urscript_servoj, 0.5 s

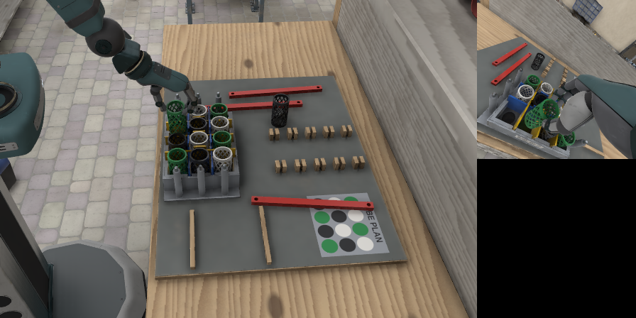R joints 9 6 146 -10 11, 453 -37 176, 5 11 -99, 95 -30 1, 38, tips 15 19 124, 24 74 125, 6 71 126. Torso joints 719. Base. Camera 372 -868 843, 19 67 -71, 97 -26 2
servoj([0.1488, 0.1123, 2.5423, -0.1790, 0.1989])
rq_move(154)
set_thumb([0.015, 0.019, 0.124])
set_index([0.024, 0.074, 0.125])
set_middle([0.006, 0.071, 0.126])
set_torso([0.719])
set_base([0.000, 0.000, 0.0000])

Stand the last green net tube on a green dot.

servoj([0.1203, 0.1478, 2.5372, -0.2145, 0.0795])
rq_move(193)
set_thumb([0.015, 0.026, 0.123])
set_index([0.024, 0.069, 0.125])
set_middle([0.006, 0.068, 0.125])
set_base([0.000, 0.000, -0.0005])
